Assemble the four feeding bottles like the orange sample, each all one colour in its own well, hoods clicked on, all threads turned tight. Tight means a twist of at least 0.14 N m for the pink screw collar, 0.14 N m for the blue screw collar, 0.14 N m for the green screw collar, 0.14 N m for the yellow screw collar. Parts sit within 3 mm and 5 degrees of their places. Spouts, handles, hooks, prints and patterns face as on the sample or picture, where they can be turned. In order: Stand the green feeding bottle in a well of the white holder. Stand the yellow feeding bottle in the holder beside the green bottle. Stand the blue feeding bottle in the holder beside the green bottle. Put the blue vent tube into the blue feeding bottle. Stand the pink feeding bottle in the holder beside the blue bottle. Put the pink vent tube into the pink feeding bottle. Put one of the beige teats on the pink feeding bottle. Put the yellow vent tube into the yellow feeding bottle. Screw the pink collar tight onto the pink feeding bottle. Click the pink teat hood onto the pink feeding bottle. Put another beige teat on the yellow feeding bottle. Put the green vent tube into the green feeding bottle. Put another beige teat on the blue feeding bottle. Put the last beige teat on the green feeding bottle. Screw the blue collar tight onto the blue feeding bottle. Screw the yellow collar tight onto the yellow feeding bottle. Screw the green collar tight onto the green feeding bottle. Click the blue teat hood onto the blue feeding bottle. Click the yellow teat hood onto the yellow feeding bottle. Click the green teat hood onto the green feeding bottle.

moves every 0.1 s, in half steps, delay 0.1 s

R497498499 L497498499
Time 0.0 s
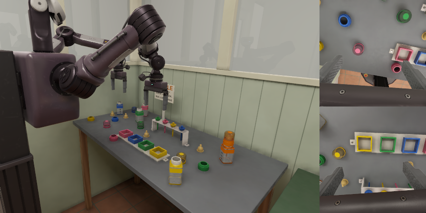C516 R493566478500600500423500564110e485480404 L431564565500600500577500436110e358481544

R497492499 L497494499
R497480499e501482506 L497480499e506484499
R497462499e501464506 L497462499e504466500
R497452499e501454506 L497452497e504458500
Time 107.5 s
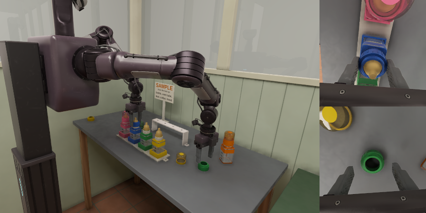C516 R553618447500600501582500557071e517510393 L466601508500600500576500565049e417480535

L496504500500612500500e503508503
L496504500500610500500e504504498
L497504499500612500500
L497504499500600500500
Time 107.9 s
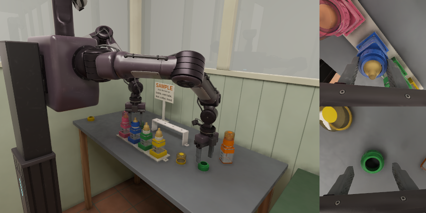C516 R553618447500600501582500557071e517510393 L466601508500600500599500488049e417480535

L497504499500578500500
L496504500500550500512
L496504500500522500500
hold
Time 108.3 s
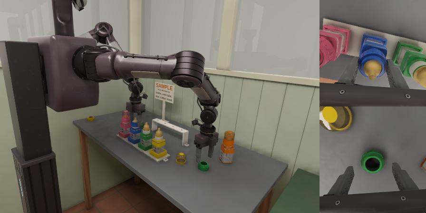C516 R553618447500600501582500557071e517510393 L466601508500600500576500435049e418476531

L496502500500502500500
L497502499
hold
L497498499500486500500
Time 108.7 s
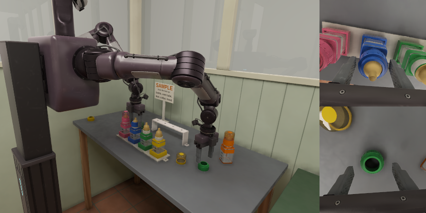C516 R553618447500600501582500557071e517510393 L466602508500600500574500433061e418476530

L496498500500464500500
L496498500500438500500
L498498501500414500500
L498500501500400500500
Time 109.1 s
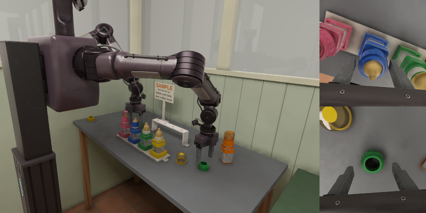C516 R553618447500600501582500557071e517510393 L466602508500600500589500455061e418478533

L497500499499396498500
L497498499502394499500
L496498500502396499500
L497498499500396500500
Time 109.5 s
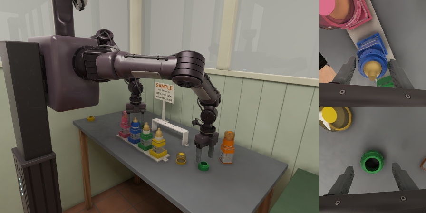C516 R553618447500600501582500557071e517510393 L466602508500600500595500531061e416485540

L497498499500396500500
L498498501500394500500e498530514
L496500500500394500500
L497498499502396499500
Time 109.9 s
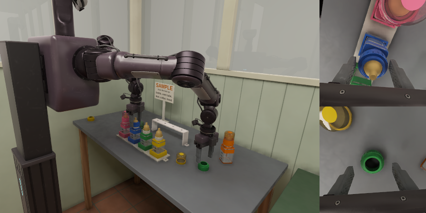C516 R553618447500600501582500557071e517510393 L466602508500600500544500590061e414492545

L497498499502396499500
L498498501500396500500
L496500502500396500500
L496500500500396500500e497526508
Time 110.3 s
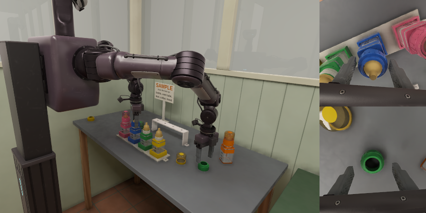C516 R553618447500600501582500557071e517510393 L466602508500600500466500594061e413499548

L497498499502396499500
L497498499502396499500e502504499
L497500499500396500500e502502499
L497498499500406500500e505496496
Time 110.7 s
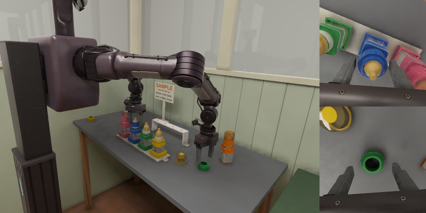C516 R553618447500600501582500557071e517510393 L466602508500600500409500542061e412503549

L497498499500424500500
L497498499500452500484e502504499
L496500500500478500500
hold
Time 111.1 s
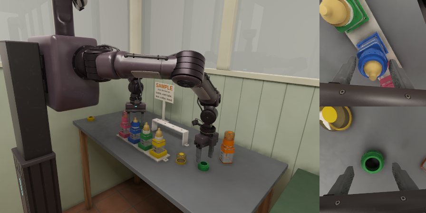C516 R553618447500600501582500557071e517510393 L466602508499600500401499486061e412504550

L497498499
hold
hold
L498498501499500498492
hold
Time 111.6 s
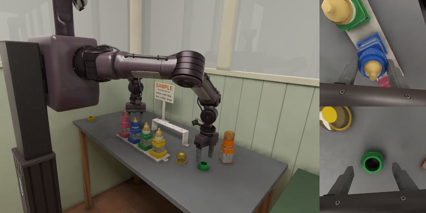C516 R553618447500600501582500557071e517510393 L466602508499600500401499483050e412504550

hold
hold
L497498499500526500500
L497498499500554500500
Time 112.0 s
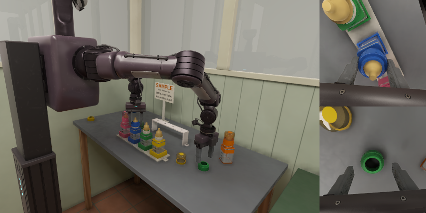C516 R553618447500600501582500557071e517510393 L466602508500600500401500483050e412504550

L497500499500576500500
L497500499499592498500e506468489
L497498499499600498500
L497498499500602500500
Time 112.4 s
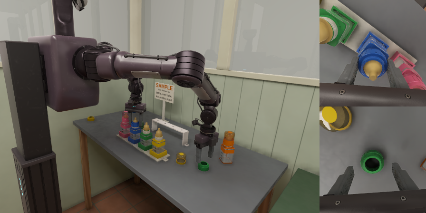C516 R553618447500600501582500557071e517510393 L466602508499600500407499537050e413499548

L497498499500604500500
L497500499499602498500
L497500499499602498500e507470481
L497498499500602500500
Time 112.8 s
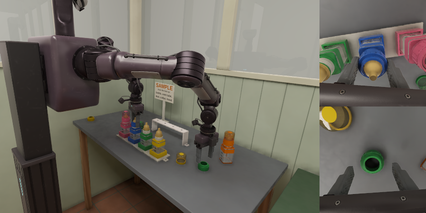C516 R553618447500600501582500557071e517510393 L466602508500600500460499592050e414493545

L497498499500602500500
L497498499498602501500
L496498502498602501500
L496498500500602500500e509470472
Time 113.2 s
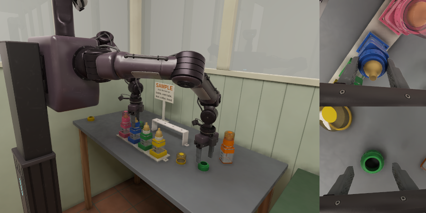C516 R553618447500600501582500557071e517510393 L466602508500600501536500593050e416486540

L496500500500602500500
L497500499500602500500e506488484
L497498499500602500500e503502497
L496498502500602500500e504504498
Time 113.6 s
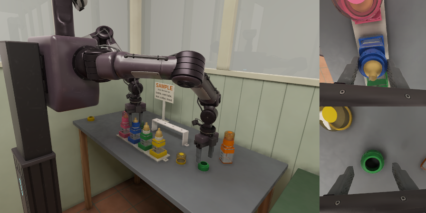C516 R553618447500600501582500557071e517510393 L466602508500600500591500540050e417480535

L496500502498590501500e502506504
L496500500500576500500
L497500499502560499500
L497498499501544502500
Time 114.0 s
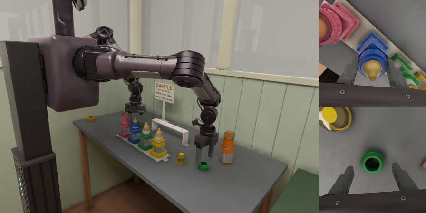C516 R553618447500600501582500557071e517510393 L466602508501600500597499474050e417480535

L497498499500536500500
L498498501500526500500
L497498499500514500500
hold
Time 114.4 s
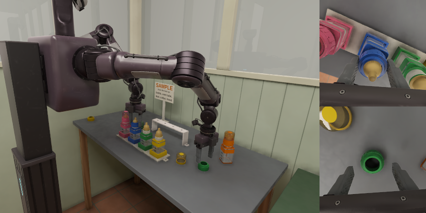C516 R553618447500600501582500557071e517510393 L466602508500600500587500451050e418478533

hold
L497498499500504500513
hold
hold
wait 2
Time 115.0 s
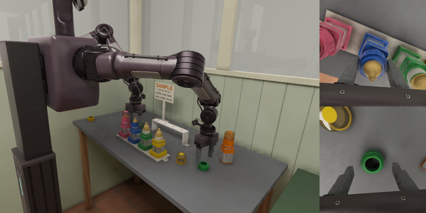C516 R553618447500600501582500557071e517510393 L466602508500600500587500450050e418478533

hold
L496492502
L496480502
L496456502
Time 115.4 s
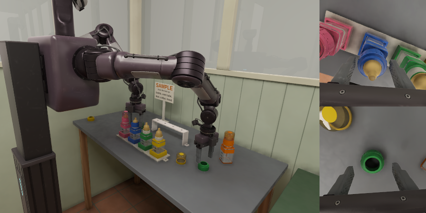C516 R553618447500600501582500557071e517510393 L466601508500600500586500449063e417477532

L497430499
L492420502500498500500
L484424509500494500500
L470444525500488500507
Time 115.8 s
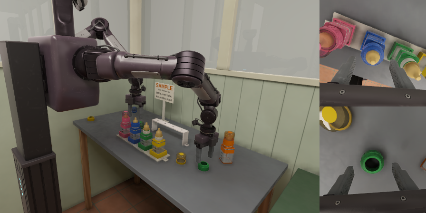C516 R553618447500600501582500557071e517510393 L465588508500600500586500449063e411469532

L451468542500478500500
L433486560500470500500
L417496573500464500500
L408500577500458500500e413506560
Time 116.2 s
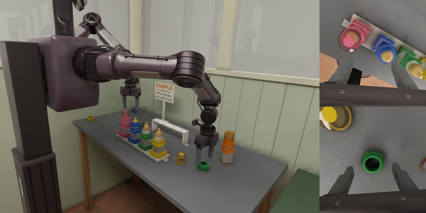C516 R553618447500600501582500557071e517510393 L456580517500600500593500463070e398463539

L406500578500458500500e399532573
L407500580500458500500e385558581
L407500580500458500500e379576571
L408500582501458502500e377578552
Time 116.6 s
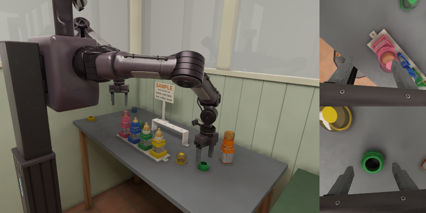C516 R553618447500600501582500557071e517510393 L436580534501600500600499495070e375470555

L406500583501458502500e382562526
L405500581501458502500
L407504580501458502500
L407518580501460502500
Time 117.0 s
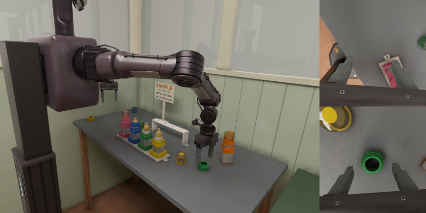C516 R553618447500600501582500557071e517510393 L416580553501600500596500527070e346484561

L410536581503460501500
L415556579503460501500e432574485
L418572575501462502500e445576486
L419582572500464500500e455568483
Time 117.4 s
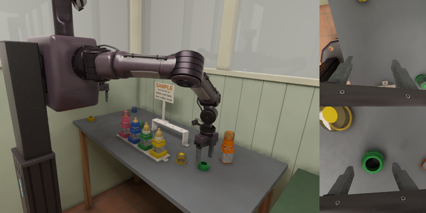C516 R553618447500600501582500557071e517510393 L397588570500600500584500555070e327498558

L421582572503464501500e467552486
L423582566503466501500e482534490
L429580561502468499500e494520496
L442566551502474499500e503512503
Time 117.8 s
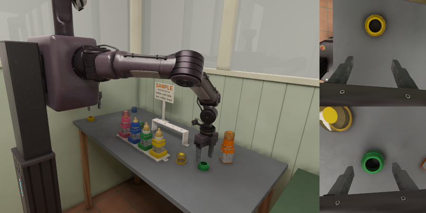C516 R553617447500600500582500557071e517510393 L379606585500600499566500575070e318510554

L461544535503484501500e508508507
L480524518503490501500e507508506
L494506505e506504504
Le504500505
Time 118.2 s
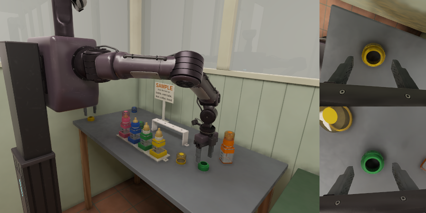C516 R553617447500600501582499557071e517511393 L370618593500600500554500584070e318512554

hold
hold
L500500500
hold
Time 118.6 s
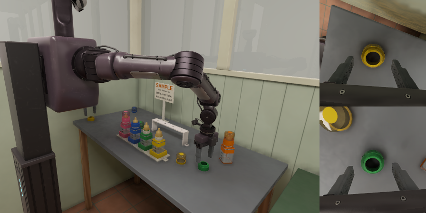C516 R553617447500600501582500557071e517511393 L370617593500600501553500585070e318512554

L499500498
R499502498498500501500 L501504497
R497518497 L501518497
R497534499 L499532498
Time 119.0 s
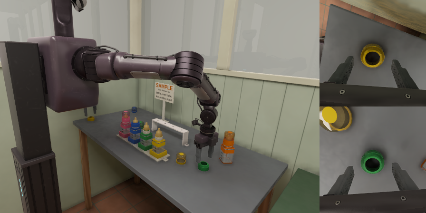C516 R553618447500600500582500557071e517511394 L370619593500600501554500584070e319512554

R499538498 L499536498
R499532498 L499532498
R497524499 L499524498
R497516499502500499500 L499516498
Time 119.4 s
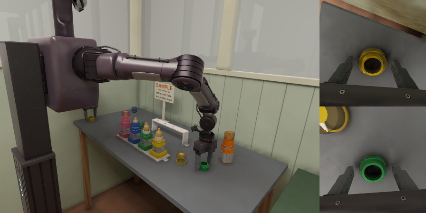C516 R553626447500600499582501557071e518513397 L370626593499600500553500584070e322513556

hold
R499500498
hold
R499498498500500500473 L500500500500500500473
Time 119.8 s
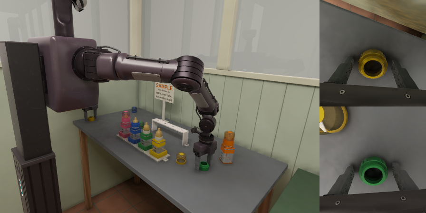C516 R553628447500600500582500557071e518514397 L370628593500600500554500584070e323513557

hold
hold
hold
hold
